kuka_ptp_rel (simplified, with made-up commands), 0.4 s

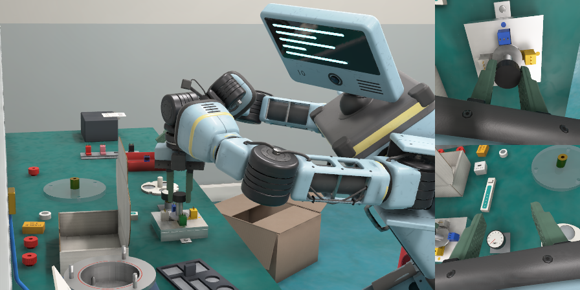R joints 126 35 -69 114 -127 77 55, 620 -77 159, 74 32 -59, 39 -92 -1, 60. L joints 135 23 -81 82 -84 103 -35, 584 109 84, -1 -1 -100, -100 9 0, 29. Torso joints 221. Base. Camera 587 1679 659, -5 -96 -27, -100 4 3

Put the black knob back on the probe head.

R: PTP_REL {A1 0.08, A2 -0.02, A3 0.04, A4 0.02, A5 0.05, A6 0.07, A7 0.01}
L: PTP_REL {A1 -0.98, A2 0.21, A3 1.60, A4 0.48, A5 -0.89, A6 0.59, A7 -50.88}
L: GRIP(0.1)
